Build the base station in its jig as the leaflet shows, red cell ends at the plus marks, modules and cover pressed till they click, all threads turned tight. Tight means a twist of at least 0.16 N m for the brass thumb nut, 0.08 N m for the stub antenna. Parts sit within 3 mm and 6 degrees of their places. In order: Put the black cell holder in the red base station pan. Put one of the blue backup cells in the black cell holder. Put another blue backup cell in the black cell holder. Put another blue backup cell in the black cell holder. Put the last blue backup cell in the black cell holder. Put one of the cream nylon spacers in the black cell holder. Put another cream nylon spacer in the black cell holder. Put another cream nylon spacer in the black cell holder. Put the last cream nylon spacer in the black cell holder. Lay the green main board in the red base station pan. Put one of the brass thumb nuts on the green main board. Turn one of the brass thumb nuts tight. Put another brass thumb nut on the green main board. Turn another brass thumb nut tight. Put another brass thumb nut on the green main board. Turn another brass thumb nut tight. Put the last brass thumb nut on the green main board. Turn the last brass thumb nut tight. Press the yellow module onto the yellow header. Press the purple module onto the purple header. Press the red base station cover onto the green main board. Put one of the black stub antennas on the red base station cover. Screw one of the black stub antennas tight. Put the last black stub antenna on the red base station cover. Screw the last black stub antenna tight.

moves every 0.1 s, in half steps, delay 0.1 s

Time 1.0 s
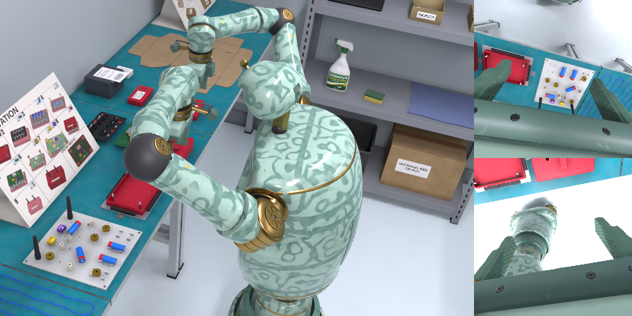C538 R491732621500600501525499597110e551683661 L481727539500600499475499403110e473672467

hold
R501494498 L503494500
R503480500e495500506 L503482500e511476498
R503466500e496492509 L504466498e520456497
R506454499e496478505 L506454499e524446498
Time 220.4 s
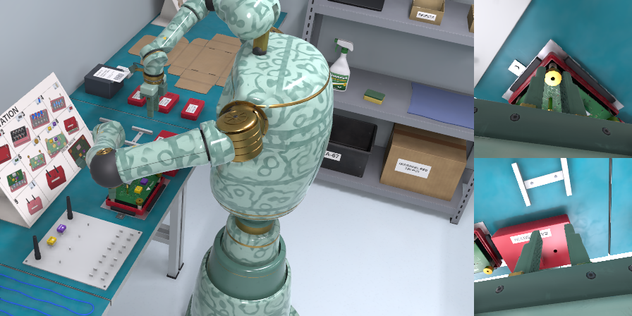C538 R453776661500600502530498595032e496686706 L432797576501600499492501600021e445716509

L500500500502616501500
L498500499502614501500
L498500499500602500500
L498500499500588500500
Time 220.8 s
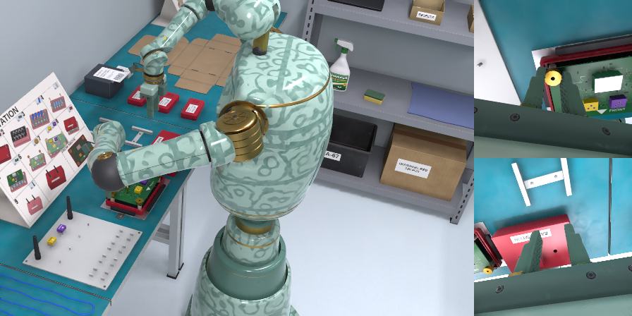C538 R453776661499600502530498595032e496686706 L433797576500600499578500563021e446718508

L498500499500564500500
L498500499500544500500
L498500499502522501500
hold
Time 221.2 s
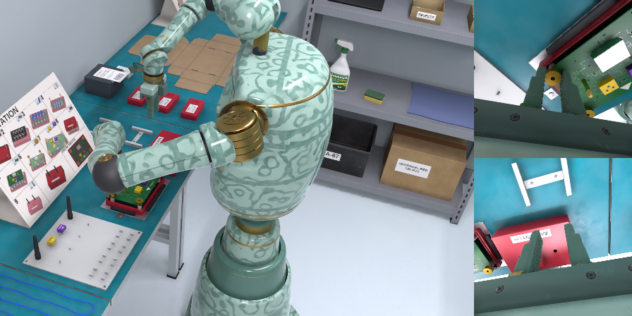C538 R453776661499600502530498595032e496686706 L433797576500600500595500532021e447719508

L498500499500500500500
hold
hold
L498500499500500500510
hold
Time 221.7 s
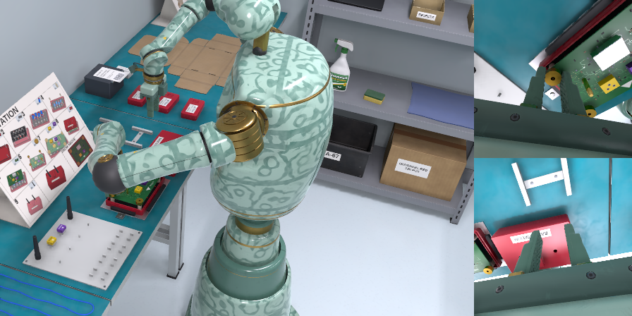C538 R453776661499600502530498595032e496686706 L433797576500600500595500531021e447719508

L498500499500498500500
hold
L503498500500494500500
L503498500500468500500
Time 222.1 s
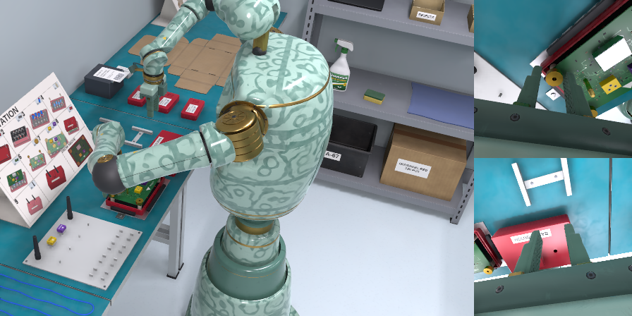C538 R453776661500600502530498595032e496686706 L432797576500600500595500532031e447719508

L500500500500436500500
L500500500500408500500e495488504
L502498501500392500500
L502498501500388500500
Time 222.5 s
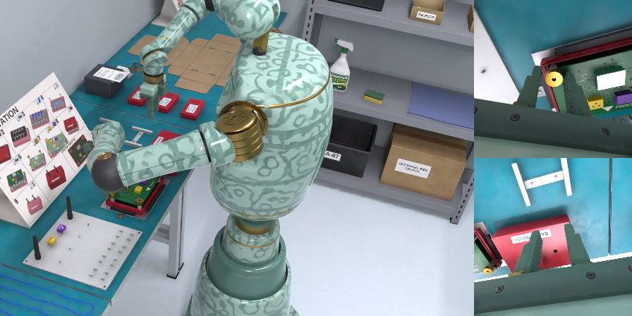C538 R453776661500600502530498595032e496686706 L432797576500600500555500583031e446717508

L501500498500384500500
L501500498500382500500
L502498501500384500500
L502498501501382498500
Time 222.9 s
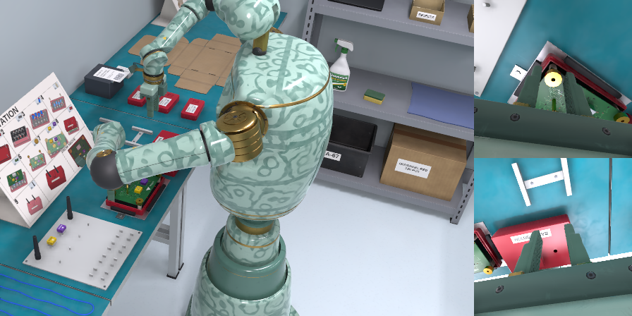C538 R453776661500600502530498595032e496686706 L432797576500600500470500595031e445716509

L503500500501384498500
L501500498498384499500e495486506
L500498500498382499500
L500498500500386500500
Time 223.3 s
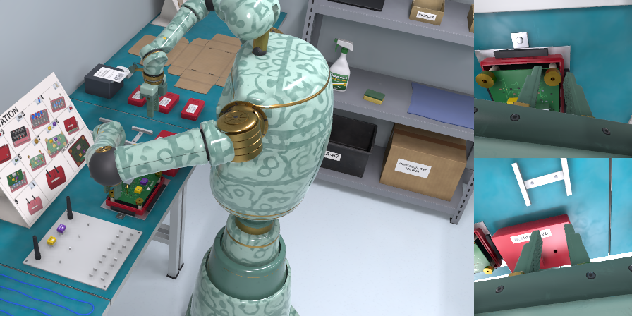C538 R453776661500600502530498595032e496686706 L432797575500600499406500535031e445714510

L500498500500384500500
L501500498500384500500
L503500500500384500500
L502498501500386500500
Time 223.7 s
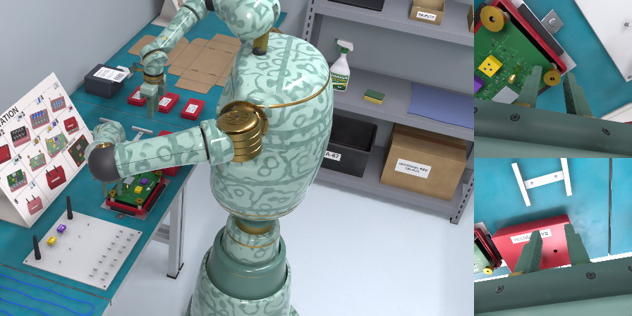C538 R453776661500600502530498595032e496686706 L432797575500600500414500449031e444712510

L500498500501386498500
L500500500501384498500e495484506
L502500501500384500500
L502498501498384499500
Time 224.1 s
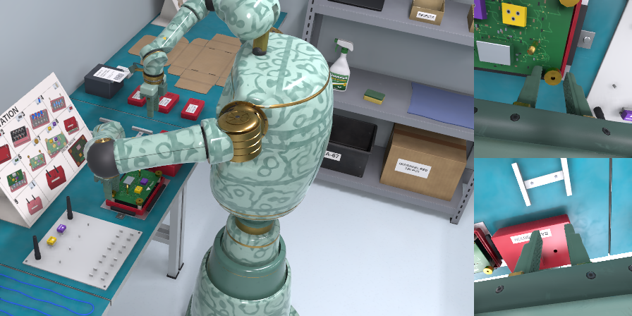C538 R453776661500600502530498595032e496686706 L432797576500600500486500401031e443709512

L503498500500386500500
L501498498500396500500
L500498500500414500500
L500500500500436500500
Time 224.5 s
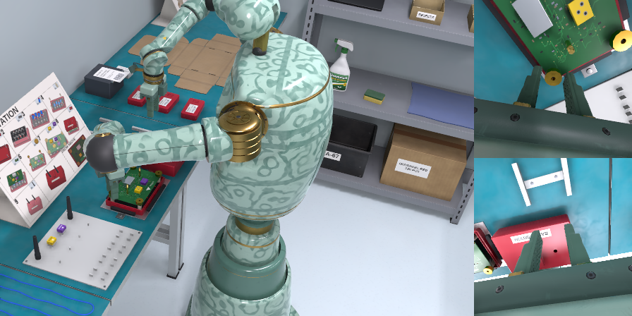C538 R453776661500600502530498595032e496686706 L432797576500600499560499420031e443707513

L500500500500458500500
L501498498500478500500
L503498500500494500480
hold
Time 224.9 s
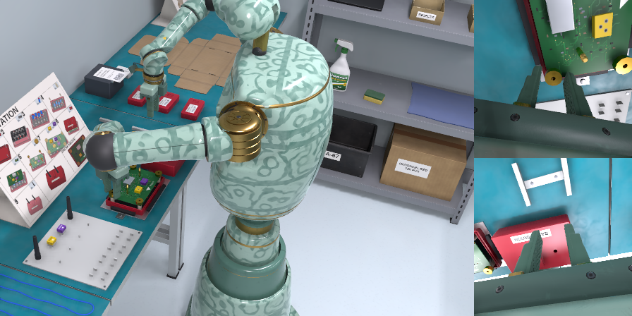C538 R453776661500600502530498595032e496686706 L432797576500600499575500434023e443706513

L500500500
hold
L500500500500504500500
L500500500500532500500
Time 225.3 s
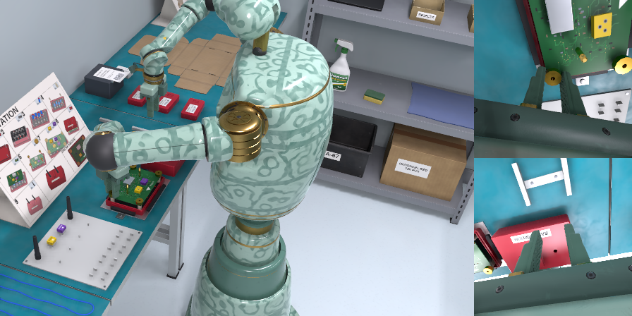C538 R453776661499600502530498595032e496686706 L432797575500600499574499433022e443706513

L500500500500564500500
L500500500500590500500
L500500500500608500500
L500500500500614500500
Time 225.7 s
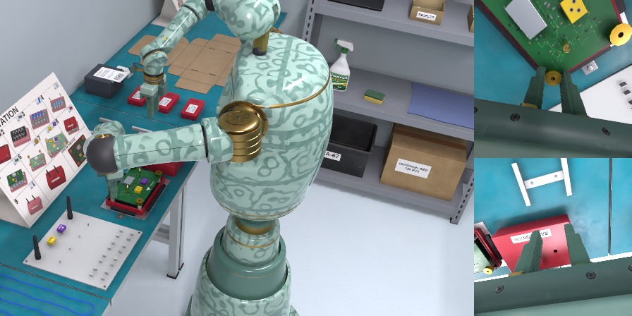C538 R453776661500600502530498595032e496686706 L432797575500600499519499402022e443708512

L500500500500618500500
L500500500500618500500
L499500502500614500500e502506497
L499500502500616500500
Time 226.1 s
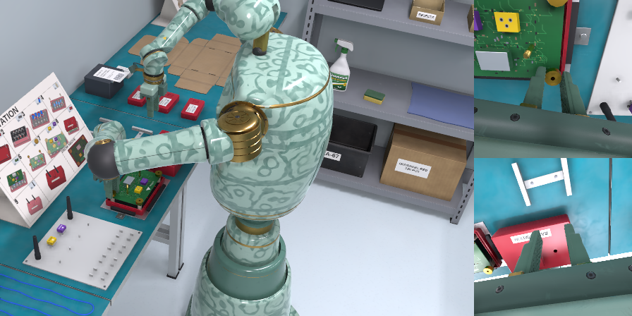C538 R453776661499600502530498595032e496686706 L433797575500600499434499424022e444711511

L499500502500616500500
L499500502500618500500
L500500500501616498500
L500500500501616498500
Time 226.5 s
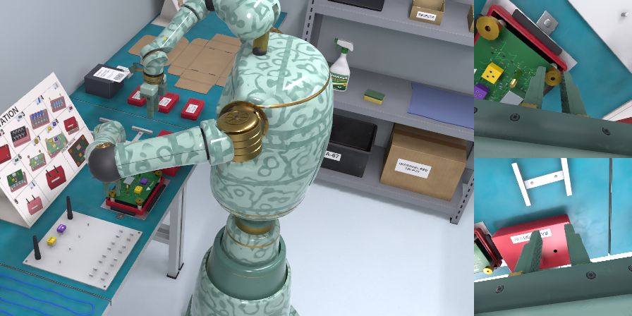C538 R453776661500600502530498595032e496686706 L432797575500600499400500504022e445713510

L500500500502616501500
L500500500502618501500
L500500500500616500500e500504503
L500500500500616500500
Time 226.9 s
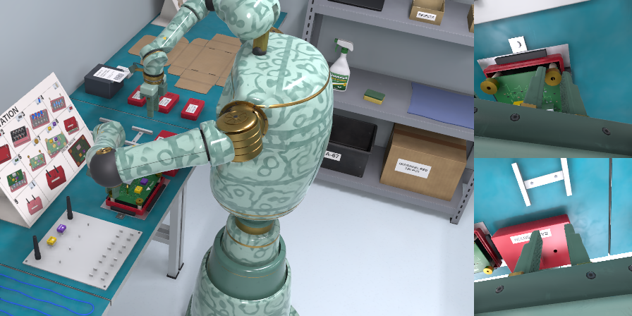C538 R453776661499600502530498595032e496686706 L432797576500600499441501581022e445715509

L500500500500616500500
L500500500500618500500
L500500500502618501500
L500500500502618501500
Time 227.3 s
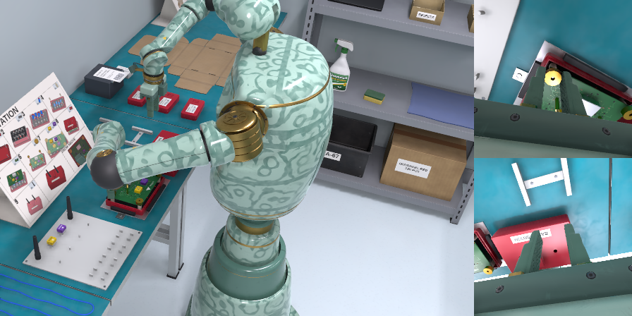C538 R453776661500600502530498595032e496686706 L432797576500600499526501597022e446717509

L498500499500616500500
L498500499500602500500
L498500499502584501500
L498500499502564501500
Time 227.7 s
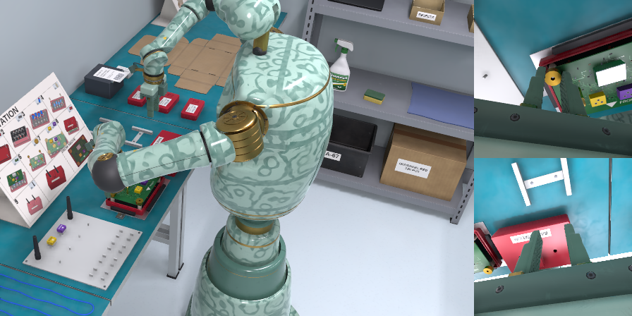C538 R453776661499600502530498595032e496686706 L433797576500600499586500551022e447719508

L498500499500544500500
L498500499500524500500
hold
hold
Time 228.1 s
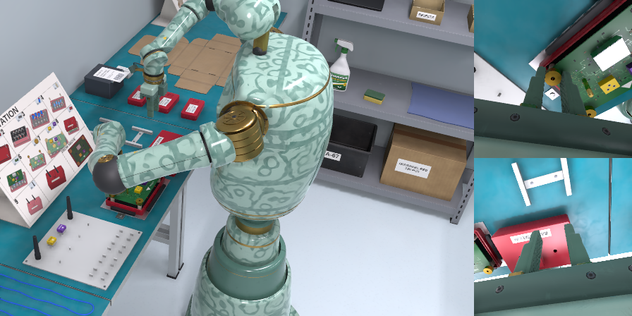C538 R453776661499600502530498595032e496686706 L433797576500600500595500531022e447720508

L498500499500498500510
hold
hold
hold
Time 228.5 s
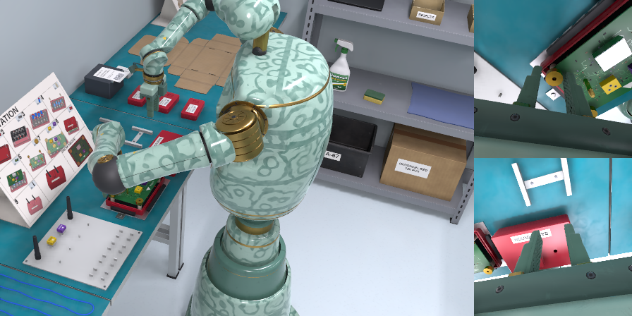C538 R453776661500600502530498595032e496686706 L432797576500600499595500531032e447720508

L503500500500494500500e497492500
L501500498500468500500
L500498500500438500500
L502498501500410500500
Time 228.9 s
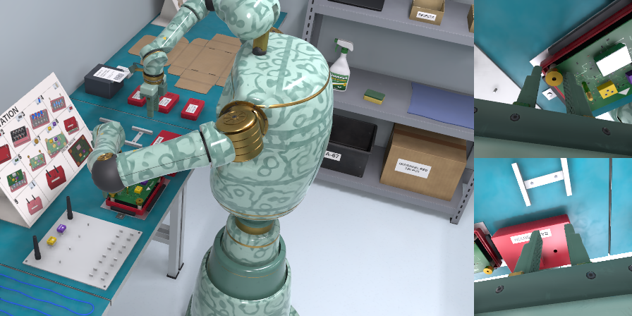C538 R453776661500600502530498595032e496686706 L432797575500600500588500547032e446718508

L502498501500392500500
L500500500500386500500
L501500498500384500500
L501498498500384500500
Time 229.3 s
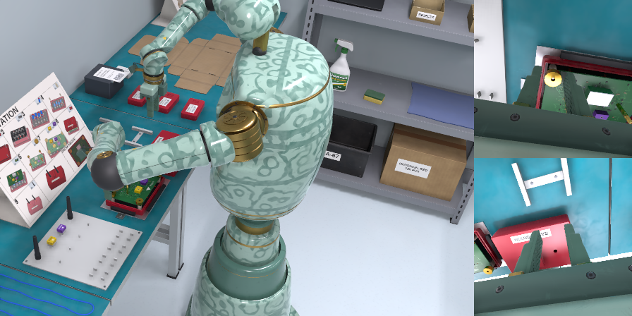C538 R453776661500600502530498595032e496686706 L432797576500600500515500599032e446717508

L502498501500382500500
L502500501500382500500
L500500500500382500500e495486506
L501498498500382500500
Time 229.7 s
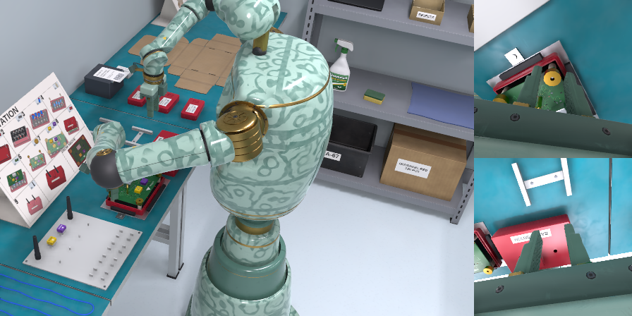C538 R453776661500600502530498595032e496686706 L432797576500600500431500573032e445715509

L502498501500384500500
L503500500500386497500
L500498500501384498500
L500498500500382500500
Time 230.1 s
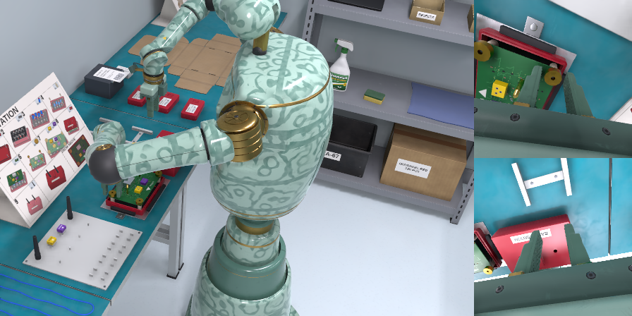C538 R453776661500600502530498595032e496686706 L432797576500600500400500492032e445713510

L501500498500384500500
L501500498500384500500
L500498500500384500500e494484508
L502498501498384499500
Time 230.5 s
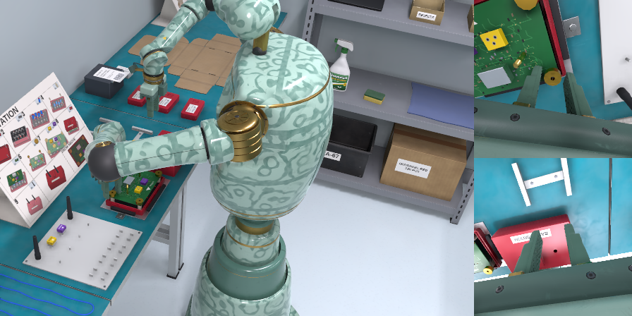C538 R453776661500600502530498595032e496686706 L432797575500600500444499417032e444710511

L502498501501384498500
L500498500500384500500
L501500498500386500500
L503500500500398500500
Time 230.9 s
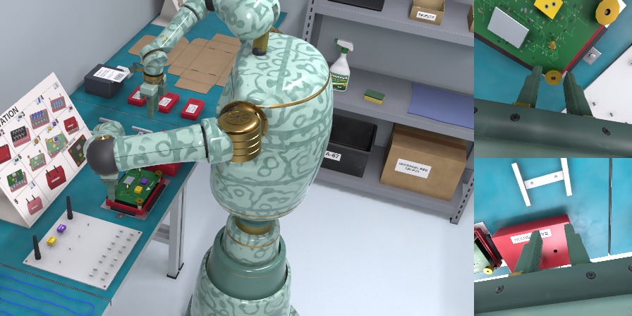C538 R453776661499600502530498595032e496686706 L432797576500600499519499402032e443709512

L500498500500414500500
L500498500500436500500
L502500501500456500500
L502500501500478500500
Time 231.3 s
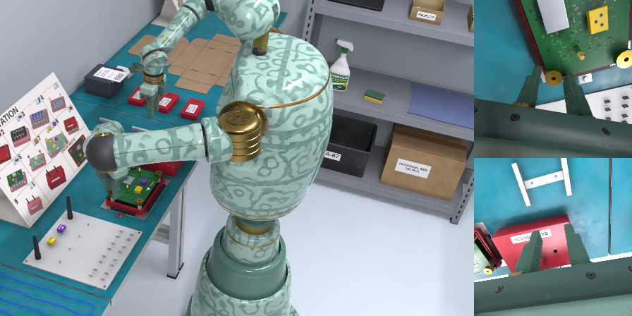C538 R453776661500600502530498595032e496686706 L432797576500600499570500429032e443707513

L501498498500494500479
L501498498
hold
hold
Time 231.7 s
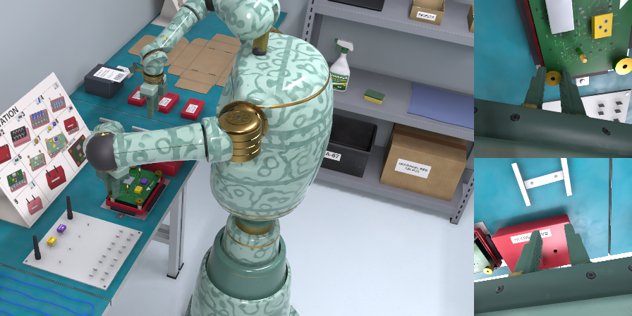C538 R453776661500600502530498595032e496686706 L432797575500600499575499434020e443707513

L500500500500506500500
L500500500500532500500
L500500500500562500500
L500500500500588500500
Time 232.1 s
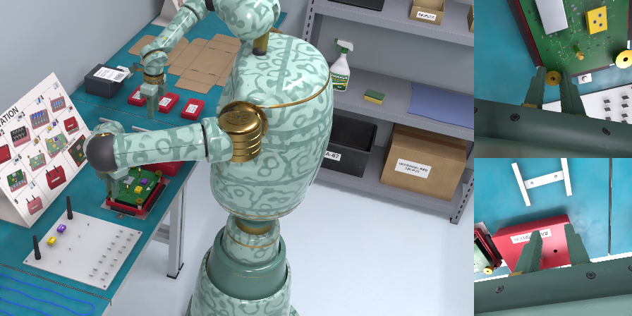C538 R453776661499600502530498595032e496686706 L432797575500600499562499422020e443707513

L500500500500606500500
L500500500502614501500
L500500500502616501500
L500500500500616500500e501504498
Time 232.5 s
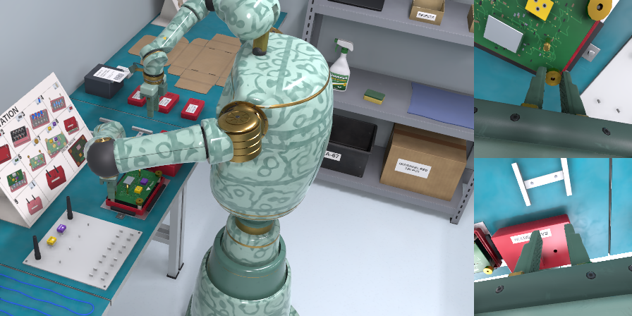C538 R453776661500600502530498595032e496686706 L432797575500600500476500403020e444710511

L500500500500616500500
L499500502500614500500
L499500502500614500500
L500500500500616500500
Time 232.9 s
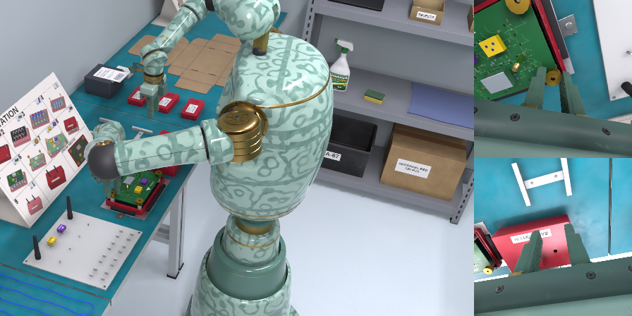C538 R453776661499600502530498595032e496686706 L432797575500600499409500458020e444712510

L500500500502614501500
L500500500502612501500
L500500500500614500500
L500500500500614500500
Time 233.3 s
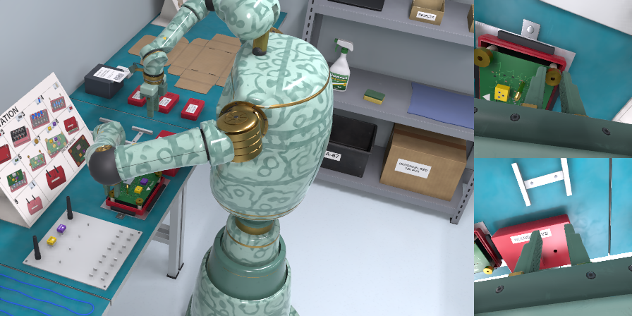C538 R453776661500600502530498595032e496686706 L432797575500600500405500533020e445714509

L500500500500616500500
L500500500500616500500e502504501
L500500500502614501500
L500500500502616501500
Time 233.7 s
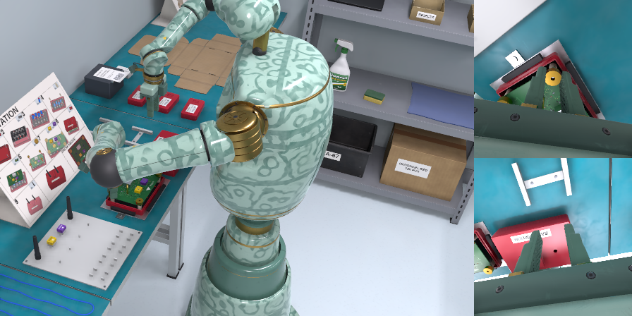C538 R453776661499600502530498595032e496686706 L432797576500600499476501597020e445716509

L500500500500616500500
L500500500500616500500
L498500499502612501500
L498500499502600501500
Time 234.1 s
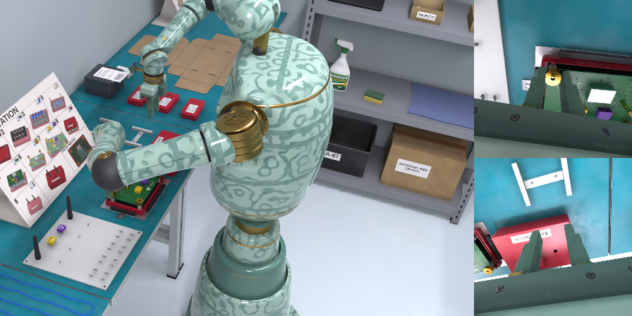C538 R453776661500600502530498595032e496686706 L433797576500600500559500581020e446718508

L498500499500586500500
L498500499500566500500
L498500499500544500500
L498500499499524502500
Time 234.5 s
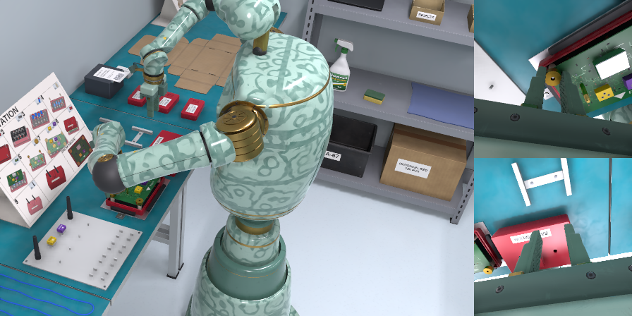C538 R453776661499600502530498595032e496686706 L433797576501600500589500545020e447719508

hold
hold
L498500499502502501511
hold
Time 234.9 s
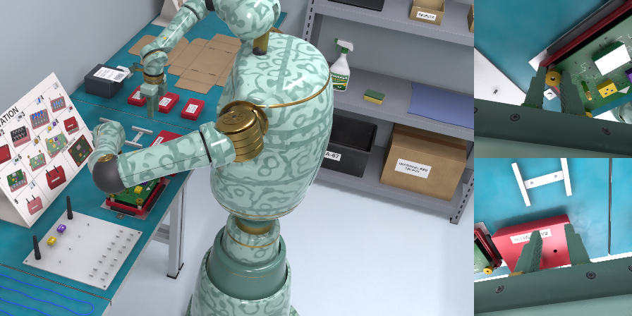C538 R453776661499600502530498595032e496686706 L432797576500600500592500539031e447719508

L501500498500500500500
hold
L500496500
L498484499
L496470492500496500500
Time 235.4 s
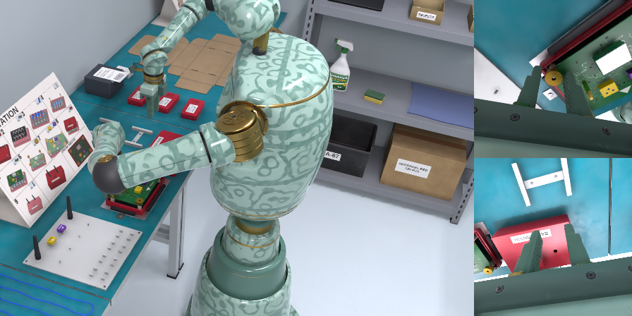C538 R453776661500600502530498595032e496686706 L432797575500600500592500539031e447719507

L479464470500484500500
L461466445500470500500e502466457
L446476424500460500500
L435488412500452500500
